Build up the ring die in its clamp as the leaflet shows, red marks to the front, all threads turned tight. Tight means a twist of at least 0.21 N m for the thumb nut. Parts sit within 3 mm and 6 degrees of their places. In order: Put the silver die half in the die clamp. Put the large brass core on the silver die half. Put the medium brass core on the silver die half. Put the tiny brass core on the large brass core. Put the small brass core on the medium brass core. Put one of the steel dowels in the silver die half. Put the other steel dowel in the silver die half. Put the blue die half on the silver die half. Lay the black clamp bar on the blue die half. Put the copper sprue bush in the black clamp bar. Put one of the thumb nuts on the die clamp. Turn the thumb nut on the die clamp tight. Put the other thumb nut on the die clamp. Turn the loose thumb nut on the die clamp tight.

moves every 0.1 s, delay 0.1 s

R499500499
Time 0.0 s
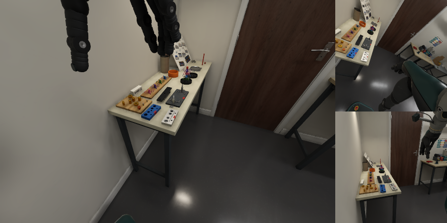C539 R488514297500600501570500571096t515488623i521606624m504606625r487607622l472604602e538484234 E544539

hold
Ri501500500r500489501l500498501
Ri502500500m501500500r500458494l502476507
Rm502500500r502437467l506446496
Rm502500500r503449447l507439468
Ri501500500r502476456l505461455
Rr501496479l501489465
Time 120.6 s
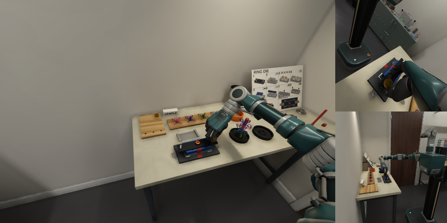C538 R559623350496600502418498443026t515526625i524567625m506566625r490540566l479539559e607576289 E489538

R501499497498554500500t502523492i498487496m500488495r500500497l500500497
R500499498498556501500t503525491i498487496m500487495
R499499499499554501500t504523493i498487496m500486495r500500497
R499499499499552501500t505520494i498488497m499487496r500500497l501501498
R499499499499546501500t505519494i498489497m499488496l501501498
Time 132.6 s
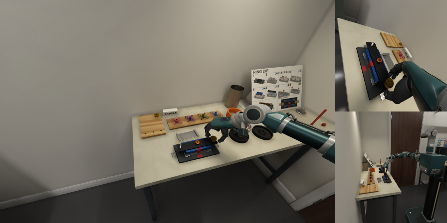C538 R559623350498600501412497547038t515520624i523574626m506574625r490540566l479539559e619568270 E489538

R499500499502447499500t500507500i500494500m500493500
R499499500502445499500t500510500m500490500
R499499499501444499500t500504500i500494500m500496500
R499499498501449498500t500503500i500495500m500496500e470507539
R499500498500485499500t501508498i500495499m500496499r500501499
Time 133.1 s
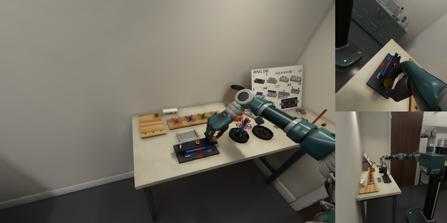C538 R559623350496600502412497452026t515526624i524567626m506567625r490540566l479539559e606575290 E489538

R500500498499528499500t502520494i499492497m500491497r500500497l500500498
R501499497499551500500t502525492i499490497m499491496l501500497
R500499498498556500500t504523492r500500497
R499499498498555501500t506524493i498489497m499489496r500500497l501501497
R498499498499552501500t506520494m500489496r500500497
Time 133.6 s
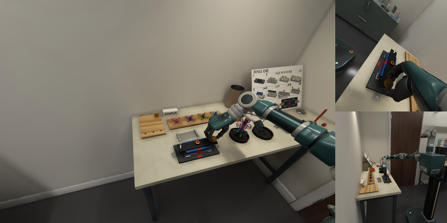C538 R559623350498600501401498510021t512529624i524566625m506565625r491540563l479539557e617571274 E489538

R498499498499547501500t506519494m500490496r500500497l500500498
R498500498499542501500t505517495i498490497m501492497r500500497l500500498
R498500498499539500500t505515495i499491497m500493497l500500498
R498499498499538500500t504515496i499491498m500494498r499501498l500501498
R497500498500537501500t504514496i499492498r499501498
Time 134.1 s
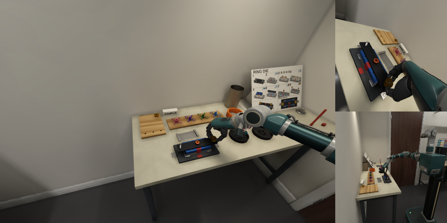C538 R559623351498600501439498579022t514528624i524566625m506564625r491540559l479540553e622566264 E489538

R497500498500537501500t504516496i498491498m500493498l500501499
R497500498499540500500r500501499l500501499
R497500499499544500500e493507519
R497500499500548500500
R497499500499552500500t504514496i499492498m500494498r500501499l500501499
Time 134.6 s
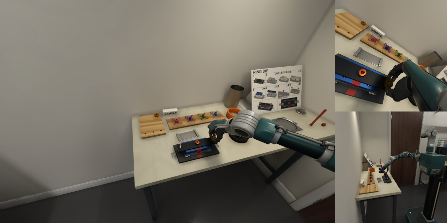C538 R559623350497600501510499600022t514528624i523566626m506564625r490541557l478541551e619569271 E489538

R497500500499555501500t502509498i499495499m500497499
R497500500499556501500t500502500i500499500m500499500r500499500l500499500
R498499500499539500500t500499500i500501500m500501500r500499501l500499501
R498499500500497499500i500502500m500502500
R499500499502461498500t502506499i500497499m501498499r500499509l501498508e522485470
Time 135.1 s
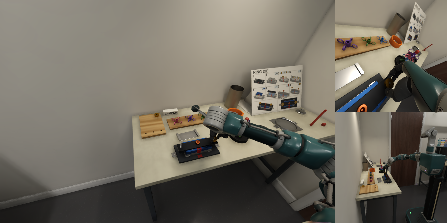C538 R559623350496600501578502562025t513526624i523566626m505566625r490541557l478541551e611576285 E489538

R500499497502446499500t502512497i500493498m501494498r500500507l501498506
R499498498502445499500t502520495i499490497m500490497r500501503l501500503
R498498499503449499500t501524493i498487497m499488496r500500497l501501498
R498498499503456500500t500522493r500500497
R499498500501487501500t500520494m500489496r500500497l500500498
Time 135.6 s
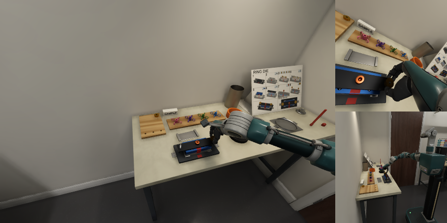C538 R559624350498600501497499600021t515529624i524566626m505565625r490541561l479540556e621567266 E489538

R499498500500524501500t500517495i499490497m501491497r500500497l500500498
R498498500499545501500t500513497i499492498m501494498l500500498
R499499500499552501500t500509497i499495498m500495498r500501497l500501498e481514537
R499499500499555500500t501505499i499498499m500497499r500500499l500500499
R499499499499556500500t501501500i499500500m500499500r500500501l500500501
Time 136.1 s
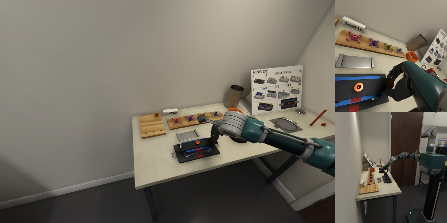C538 R559624350496600501550501586023t513528624i524565625m506565625r490541558l479541553e613573281 E489538

R499498499499544500500t501500500i500501500m500501500
R499498499499522499500t501500500i500502500m500501500
Rt501499500i500502500m500502500
Rt501498500i500503500m500502500
Rt502493500i500507500m500507500r500500502l500500502
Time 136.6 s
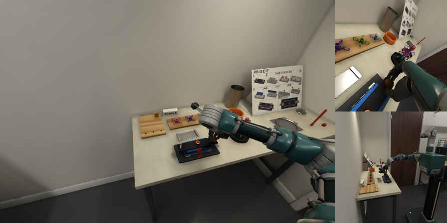C538 R559623350497600502586501551027t513525625i524568626m506568626r491541559l478540554e607577289 E489538

R499500499i500506500m500505500r500498503l500500503
Rt501496500r500498503l500500503
Rt501500500i500501500r500500502
R499499499500491500500r500500502l500500502
R499499499501470500500
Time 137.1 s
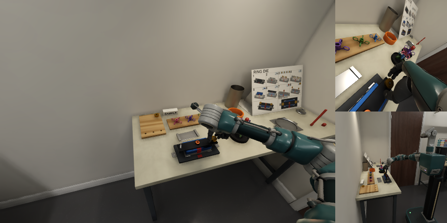C538 R559623350497600502585501553039t515520625i524574626m506573626r491539563l478540557e608577288 E489538

R500499498502454499500r500500502
R501499498502448499500r499501503l501499502
R499499499502448499500
R499499499502449500500l500499501
R499499499502451500500
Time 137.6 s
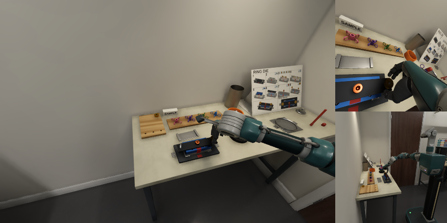C538 R559624350498600501517499599038t515520625i524574626m506573626r490540566l479539560e620569269 E489538

R500498499502456500500
R500498499502461500500
R499499499502463501500l501500500
R499499500502463501500
R500499500501462500500
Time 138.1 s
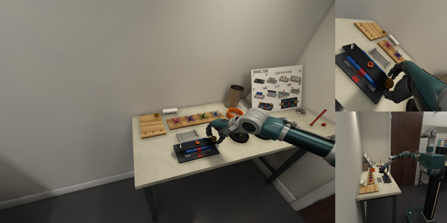C538 R559624350497600501443497582038t515520625i524574626m506573626r490540566l479539560e622566264 E489538

R500499499501460499500
R499498499502457500500e491508522
R499499499502454500500
R499499499502450499500
R499500499501448499500t500506500i500494500m500494500
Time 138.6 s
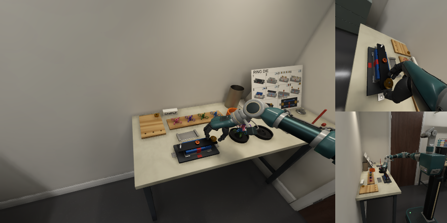C538 R559624350497600502402497517038t515520625i524574626m506573626r490540566l479539560e616572276 E489538

R499499499501447499500t500512500i500488500m500488500e473511540
R499499499502447499500t500507500i500492500m500493500
R499499499502448498500t500509498i499495499m500495498r500500499l500500499
R500499499501468498500t501519493i498492497m499492495r500500497l500500497
R500499499499509499500t502530488i498487495m499487493
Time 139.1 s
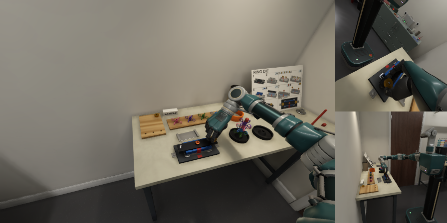C538 R559623350496600502428499431024t516527625i524566626m506566626r490540566l479539559e603576294 E489538

R500499498499542499500t501530488i498486495m499487494r500500497l501500497e524493473
R499499497498554500500t501523492i498488496m500490496r500500497l501501497
R499499498498556501500t502523492m500489496
R499499499499557501500t504527490i498487496m500487495r500500497l500501498
R498499499499554501500t505530488i498486495m500486494r500501497l500500498
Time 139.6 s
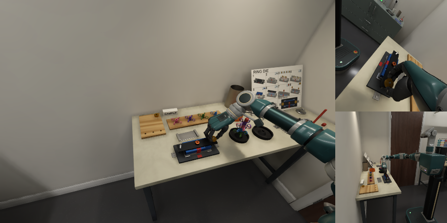C538 R559624350497600501400497502021t514529624i524565625m505565625r490540561l479540555e616571275 E489538

R498499499499547501500l500500498
R498499499499542501500r500501497l500501498
R498499499499539500500t504526491i497488497m500488496l500501498
R498499499500538500500t504523492i498490497m500490497r500501498
R498499499500538501500t504526491i498488497m500488496l500501499
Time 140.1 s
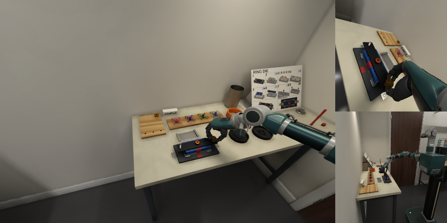C538 R559624350498600501434498575021t514529624i524565625m506565625r490541557l478541552e622566264 E489538

R499500499499538501500t505529489i498486496m500487495r500501499
R498500499499539501500t505530488i497486495m500486494r500502499
R498499499499540500500t505529489
R498500500499545500500m499487495
R499500500498552500500t505524491i498489496m499489496e485513534
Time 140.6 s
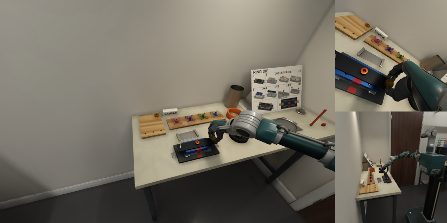C538 R559624350497600501501499600021t514529624i524565625m506565625r490543556l478542551e620569269 E489538

R499499500498556501500t502511497i499496499m500495499
R499499500498555500500t500499500i500501500m501500500
R499499499499537499500m501501500
Rt502499500i500503500m500502500
R500500498499487499500t502499500i500503500m500502500
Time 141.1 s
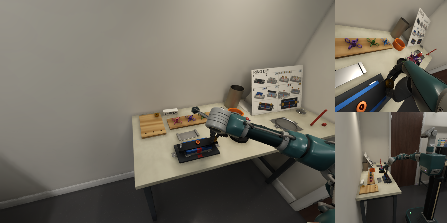C538 R559623350497600503574500567025t512526624i524566625m507567625r490543556l478542551e611575285 E489538

R500500498500464499500t501497499i500505500m500504499r500499501
R501499498501452499500t502493500i500506501m500507500r500498504l500500503
R500499498502449499500t501494500i500505500m500504500l501498505
R499499498502451499500t501497500r500498507l501498506
R499499499502455499500l500499503
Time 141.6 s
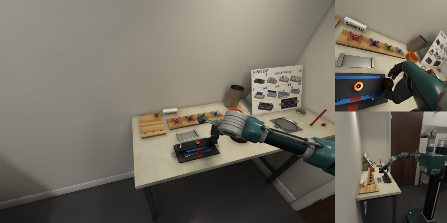C538 R559623350497600501512499599038t515520624i524573625m506573625r490541560l478541555e620568268 E489538

R500499499501458500500t500507500i500494500m500495500r500500505l500499504
R500499499501461500500t500512500i500489500m500490500r500500503
R500499499502463500500i500489500m500488500
R500499500502473500500t501502500i499499500m500498500
Rt501513496i499496498m500495497r500500498l501500498
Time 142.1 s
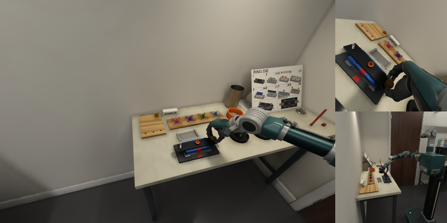C538 R559623350498600502443497582023t516527625i524565626m506566626r490540566l478539559e622566264 E489538

Rt501525491i498490496m499491495r500500497
R499499498500501501500t501529488i498487495m499488494l501500497
R499499499500504501500t501529489i498485496m499486495r500500497l501500497
R499498499500507500500r500500497
R499498500500515500500t500525491i498487496m500488495r500500497l500500498
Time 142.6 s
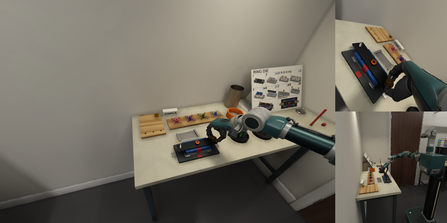C538 R559624350497600502442497582021t516529624i524565625m505565625r491540562l479539556e622566264 E489538

R499499500499524500500t501523492i498488496m501489495r500500497l500500498
R499499499499530500500t502522493i498490497m501490496l500500498
R500499500499533500500t504525491i498489496m500488495r500501497l500501498
R500499500499534500500t507527490i498488496m499486494l500501498
R500499500500534500500t508529489i498487496m499485494e494505516
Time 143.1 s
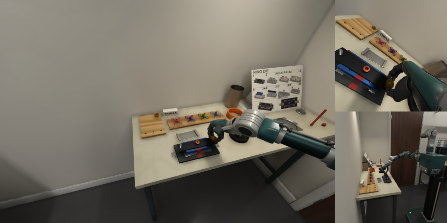C538 R559623350497600501487498599021t510529624i524563625m507566625r491540558l479540553e621567267 E489538

R500499500500533500500t510529489i498488496r499501499l500501499
R501499500499532500500
R501499499498531500500
R501499499499531500500t514529489i497490496r500502499l500501499
R501499499499523500500t516528489
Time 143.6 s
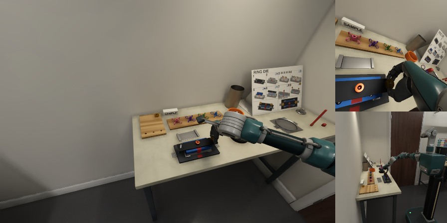C538 R559624350497600502544499590019t506530623i525562625m507566625r490541557l478541551e616572278 E489538

R499499498499511500500
Rt517527490i497488496m499489495
hold
hold
R498499500500507500500t518526490i496486495
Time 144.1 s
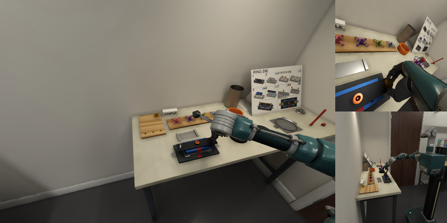C538 R559624350498600502557500582019t508530623i525564625m506563625r490543556l478542551e614574280 E489538

R498499500499518501500
R498499500499525501500
R495499501499527501500t518527490m500494498e484506522
R495498501499520501500
R495498502500510500500t519527490i498485495m500496499
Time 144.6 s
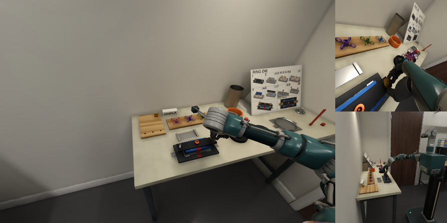C538 R559624350497600502582501557018t510530623i523565625m505560623r490543556l478542551e608576289 E489538

R496499502
hold
Rt515525491
Rt509512497i499492498m500498499
R496498503t500499500i499500500m500501500
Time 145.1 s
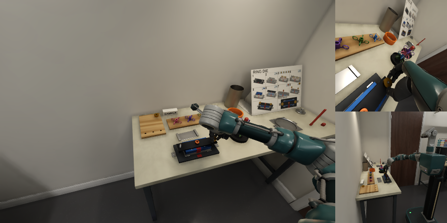C538 R560623350498600502585501553018t510530623i524566625m505561624r490543556l478542551e607577290 E489538

Rt500499500i500501500
R496498502500499501500t501499500i500502500m500502500
Rt502499500i500502500m500501500
Rt502499500i500504500m500502500
R498496499t505492500i500508500m500508500r500499502l500499501
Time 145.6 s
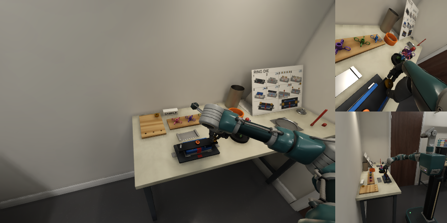C538 R559623351498600502585501553027t509525624i523569625m505565625r490543556l478542551e607576289 E489538

R498491498t506492500i500506500m501510500r500498506l501498505
R494490502500498500500t505494500i500503500r500499505l500498504
R487493508500494500500t502500500i500499500m501502500r500499503l501498506
R474496518500488500500t501500500i501500500m500501500r500498503
R460497528500481499500i500501500r500498504l501500504
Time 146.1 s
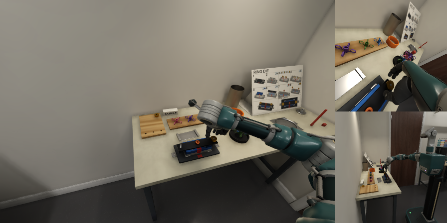C538 R553619355497600502579501561040t515519624i524574625m506574625r490540562l479539557e604576293 E489538

R451498535500477499500i500501500r500499503l500500502
R447500539501475499500t500500501r500500502
R446502540501474499500r500501501e467500526
R446502540501474500500r500501501
R446503539501474500500
